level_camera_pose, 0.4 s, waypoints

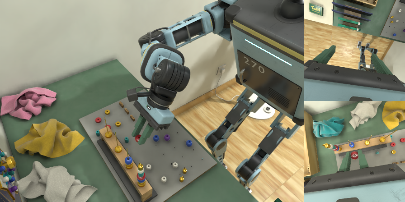R -36 559 401, -42 86 -29, -57 0 82, 23. L 391 391 252, 0 100 0, -57 0 82, 110. Base. Camera 743, 0 72 70, 100 0 0
R491640350458586471443500582023 L598598313500600500443500582110 B500500500

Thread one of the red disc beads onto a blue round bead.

R488635345458586471443500582013
